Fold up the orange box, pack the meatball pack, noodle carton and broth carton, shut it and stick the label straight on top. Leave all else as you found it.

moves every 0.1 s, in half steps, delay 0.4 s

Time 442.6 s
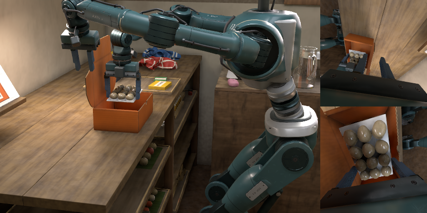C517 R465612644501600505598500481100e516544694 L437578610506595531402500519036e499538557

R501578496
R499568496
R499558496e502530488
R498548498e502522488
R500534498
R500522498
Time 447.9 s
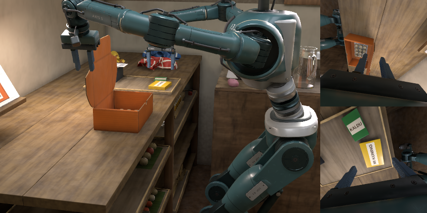C517 R499612763500600500596500471098e572544773 L437578609505595531402500519036e499538557

R500524500
hold
hold
R500500500
R500500500500500500460
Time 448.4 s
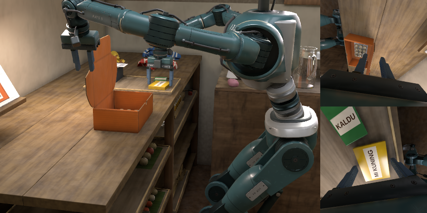C517 R498631764500600500595499470096e568549772 L437578610506595530402500519036e499538557

R500502500500500500460
R500502500500500500460
R500500500500500500460
R500500500500500500490
R500500500500500500490
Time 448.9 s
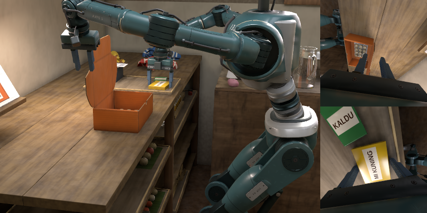C517 R498632764500600500595500470088e568550772 L437578610505595531402500519036e499538557

R500500500500500500490
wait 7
R500500498
hold
hold
R500488500
R501472496
R495440479
R490414456
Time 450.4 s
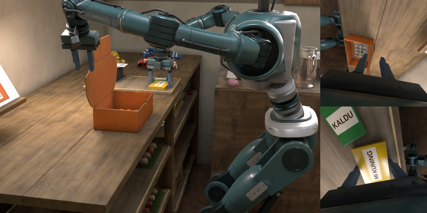C517 R498632764500600500595500470078e568550772 L437578610505595531402500519036e499538557

R483418425500498500500
R481442400500496500500e461464480
R477456387500496498500
R475460387500496498500
R473466383498496500500
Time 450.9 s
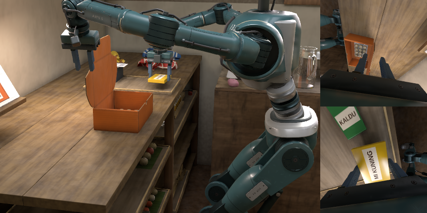C517 R497621759500600500595500470078e569546772 L437578610506595530402500519036e499538557

R471474382500496500500e434474454
R469486382500496500500e427476445
R464494379500496500500e425482436
R463502381498496500500e427492432
R463504381498496500500e428496424
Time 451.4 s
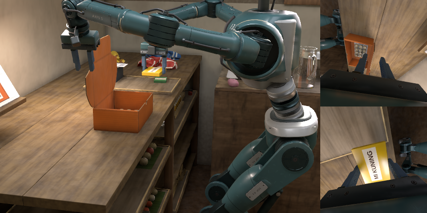C517 R491608730500600500596500473078e556538765 L437578610506595530402500519036e499538557

R465504381500496502500e433500419
R465504381500496502500e438504414
R463504381500496500500e443508406
R463502383498496500500e448510401
R463506381498496502500e455516396
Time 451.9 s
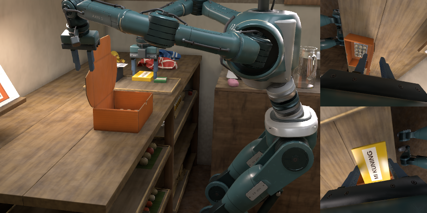C517 R481607698501600500597499476078e536534747 L437578610506595530402500519036e499538557

R464510387500496502500e463522395
R470518402e472526403
R477518426e483524425
R486514459e492516458
R494504489
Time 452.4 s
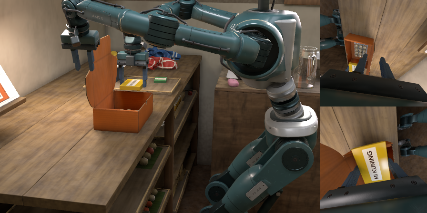C517 R471608667501600500598499480078e521537721 L437578610505595530402500519036e499538557

R498500502
hold
hold
hold
R498532498
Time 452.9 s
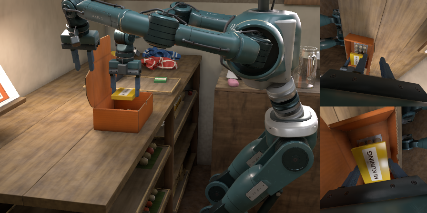C517 R466612650500600500598500481078e517542705 L437578610505595531402500519036e499538557

R499564496
R499572496
R498556498
R500540498e497518491
R500528498
R500516498
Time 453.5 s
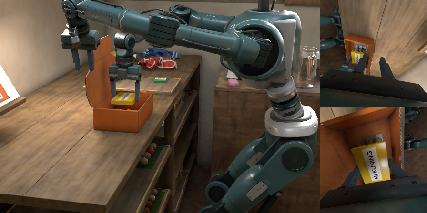C517 R466618650500600500598500481078e516546704 L437578610506595531402500519036e499538557

hold
hold
hold
R500502500500500498513
hold
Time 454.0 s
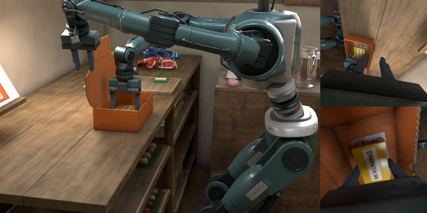C517 R466628649500600500598500481078e515551702 L437578610506595531402500519036e499538557

R500500500
hold
R500486502
R500468500
R506440517
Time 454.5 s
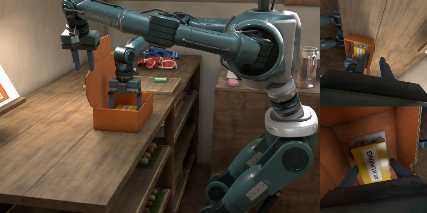C517 R466629649501600500598499481091e515552702 L437578610506595531402500519036e499538557

R517414547e514438557
R526412583e525430589
R533438606500498500500e536444607
R536466621
R537484631500498498500
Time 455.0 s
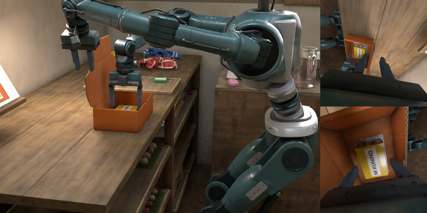C517 R467619652500600500598500481091e516548704 L437578609506595531402500519036e499538557

R537494633500496498500e558494610
R536496635e565496603
R537496631500496500500e571498594
R537498633e576502586
R537498633e577506576
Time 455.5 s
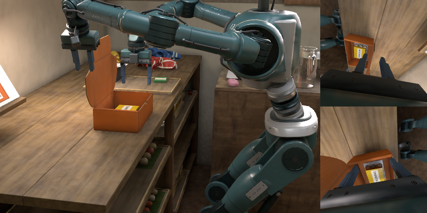C517 R476607682500600500598500482091e526536732 L437578610506595531402500519036e499538557

R537496631502498498500e581510569
R535496631502496498500e578514558
R533498632e575516550
R526498633500496500500e571516541
R522498635
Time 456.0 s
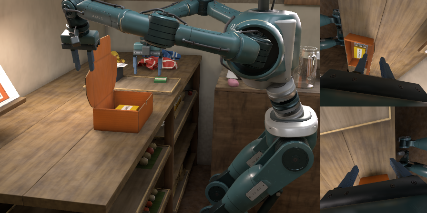C517 R486606717500600499599500485091e545536757 L437578610506595531402500519036e499538557

R518498634502496500500
R516500636502496500500
R516500636502496500500e528514512
R516502636502496500500e517506507
R514510623502496500500
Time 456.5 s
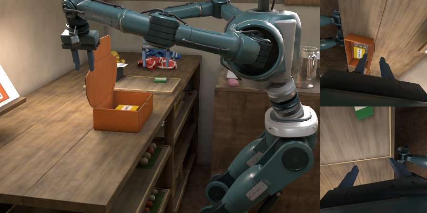C517 R494605753500600499599500488091e565540769 L437578610505595531402500519036e499538557

R511526603500496500500
R506528568
R501516531
hold
hold
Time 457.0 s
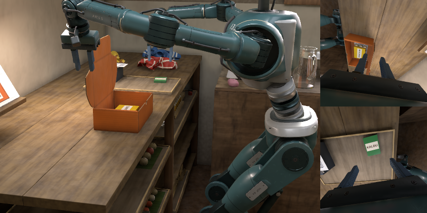C517 R498607787500600500600500492091e572544772 L437578610505595531402500519036e499538557

R498500498502500500500
hold
hold
R500542498500500500485
R501582496
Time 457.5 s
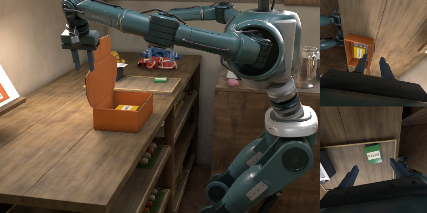C517 R499610793500600500600500493091e571546772 L437578610505595531402500519036e499538557

R500594498
R498578498e482520497
R500558498
R500540500
R500520500
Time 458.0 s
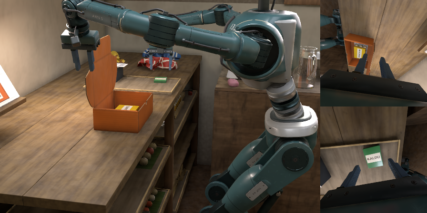C517 R499621793500600500600500493077e570549772 L437578610506595530402500519036e499538557

R500506500
hold
R500500500500500500460
R500500500500500500460
R500500500500500500460
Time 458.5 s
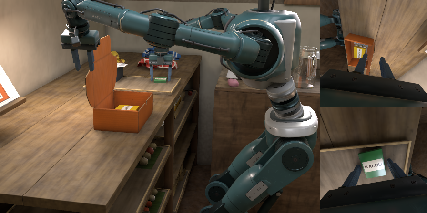C517 R499632792500600500600500493076e567553772 L437578610506595531402500519036e499538557

R500500500500500500460
R500500500500500500490
R500500500500500500490
R500500500500500500490
hold
hold
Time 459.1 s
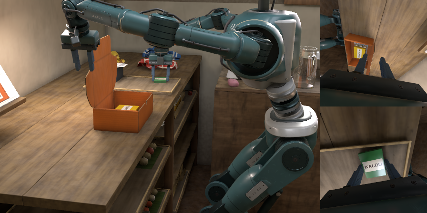C517 R499632792500600500600500493059e567553772 L437578610506595531402500519036e499538557

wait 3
R500488500
R501472496
R498438475
R494412446500502500500
R487414411e510462500
R485436386500504498500e497468495
R483452374498504498500e485474492
R481458370e474474486
R478470367498502500500e461472480
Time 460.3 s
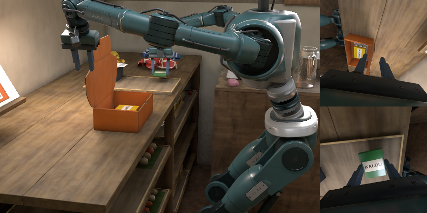C517 R498621787500600500600500493059e571549773 L437578610506595530402500519036e499538557

R476480367498504500500
R472492366498504500500
R468500366500504498500e429482459
R466504365500504498500e421480448
R465502367e424482442
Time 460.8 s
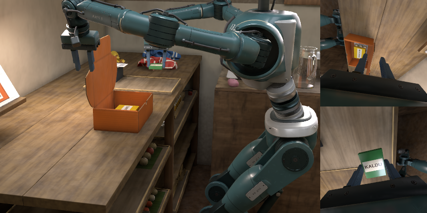C517 R493607755500600500599500490059e566541770 L437578610506595530402500519036e499538557

R467502368498502502500e425490436
R467502368498504502500e424492426
R467502370e427494418
R467504368500504500500e431498409
R467504368500504500500e434504401
